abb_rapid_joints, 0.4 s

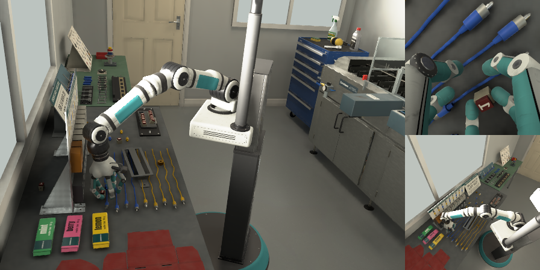R joints -62 64 52 7 71 36, 360 616 32, -16 -6 -98, 91 38 -18, 48, tips 0 -31 147, 31 -10 146, 20 27 146, -19 25 147, -31 -10 146. Torso joints 693. Base. Camera -221 1751 883, 19 -89 -42, -97 -24 8
MoveAbsJ [-61.6,64.3,52.3,6.9,71.1,36.3], vmax, fine, tool0;
g_MoveTo 47.8;
Set_thumb [0.0,-31.3,146.5];
Set_index [30.9,-9.8,146.1];
Set_middle [19.9,26.8,146.4];
Set_ring [-18.6,24.8,146.5];
Set_little [-30.5,-10.1,146.3];
Set_torso [693.0];
Set_base [0.0,0.0,0.0];

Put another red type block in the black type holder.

MoveAbsJ [-57.8,50.8,70.6,8.8,65.1,46.0], vmax, fine, tool0;
g_MoveTo 46.8;
Set_thumb [0.0,-32.3,146.5];
Set_index [30.8,-9.7,146.1];
Set_middle [17.9,24.8,146.4];
Set_ring [-18.8,26.1,146.2];
Set_little [-30.4,-10.2,146.4];
Set_base [0.0,0.2,0.0];
